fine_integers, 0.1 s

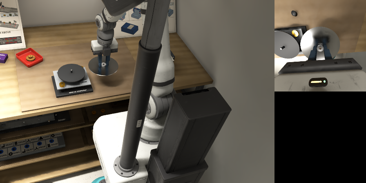R 440 93 125, 0 0 -100, 1 -100 0, 23. Base. Camera -541 403 981, 63 -33 -70, -34 -93 13
44050,9293,12501,31369,131,14,2296,0,0,0

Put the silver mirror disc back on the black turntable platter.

44149,14170,13847,31431,134,4,0,17,1,0
